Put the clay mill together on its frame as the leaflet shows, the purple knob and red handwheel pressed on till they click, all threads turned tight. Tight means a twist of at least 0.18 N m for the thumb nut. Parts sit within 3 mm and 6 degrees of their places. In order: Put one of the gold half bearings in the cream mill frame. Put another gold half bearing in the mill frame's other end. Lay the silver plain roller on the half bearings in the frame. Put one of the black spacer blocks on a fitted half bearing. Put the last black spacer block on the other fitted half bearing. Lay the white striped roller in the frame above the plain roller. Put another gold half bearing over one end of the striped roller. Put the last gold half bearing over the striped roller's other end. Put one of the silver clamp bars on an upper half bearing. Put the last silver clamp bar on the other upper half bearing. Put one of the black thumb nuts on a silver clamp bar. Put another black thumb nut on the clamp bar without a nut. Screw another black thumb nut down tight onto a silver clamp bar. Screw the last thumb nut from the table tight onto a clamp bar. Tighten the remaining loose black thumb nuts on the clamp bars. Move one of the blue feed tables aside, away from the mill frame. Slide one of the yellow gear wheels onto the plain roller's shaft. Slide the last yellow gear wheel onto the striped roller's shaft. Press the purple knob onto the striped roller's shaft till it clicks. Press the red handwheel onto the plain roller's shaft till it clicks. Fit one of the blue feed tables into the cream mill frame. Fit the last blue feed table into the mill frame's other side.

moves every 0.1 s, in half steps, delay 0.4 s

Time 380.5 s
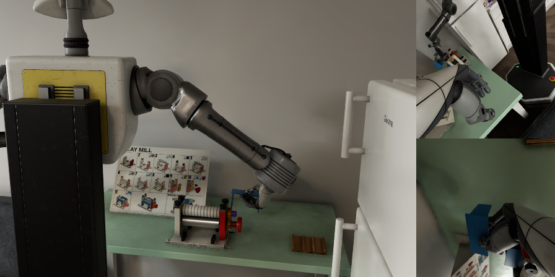C512 R540640647435511575508599492000t518544633i524558635m504557636r489552631e546580530 L351640637500600500410500544035t514475634i526423636m506423635r489457571e274575587

Rt504536481
Rt504536481
Rt504536481
Rt504536480
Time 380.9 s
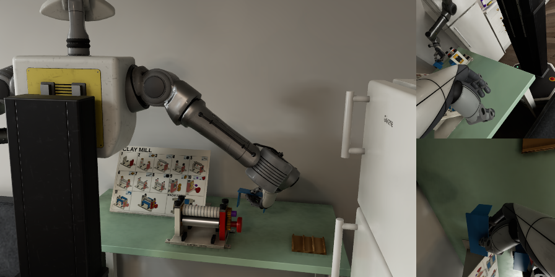C512 R546640648441511580507599491000t518544633i524559635m507557636r489552631e542580529 L356640654500600499414501551035t514475634i526423636m506423635r489457571e275575610

Rt504536480
R497496496t504536480
Rt504536481
Rt504536481
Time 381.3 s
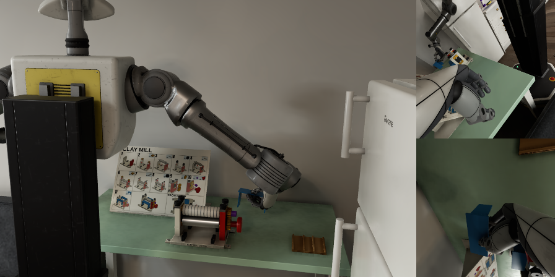C512 R546640647441511580507599492000t518544633i524558635m507557636r489552631e542580530 L357640653500600500414500551035t514475634i526423636m506423635r489457571e275575610

Rt503536481
R500480504t503536481
R504432509503500504500t503536480e508488498
R507370513503500506500t503535480e515476490
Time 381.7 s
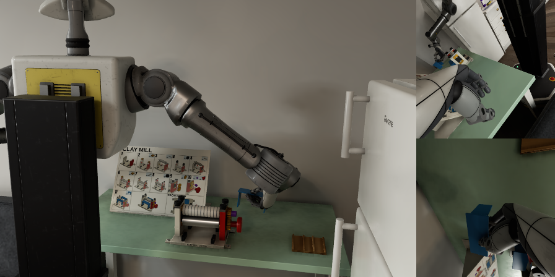C512 R546640648441511580507599491000t518544633i524558635m507557636r489552631e542580530 L356640653500600500414500551035t514475634i526423636m506423635r489457571e275575610

R505322507t503535481e519464485
R499300497t503535481e521458486
R492316489499498497500t503535481e520460488
R488362484500498496500t503535481e515470492
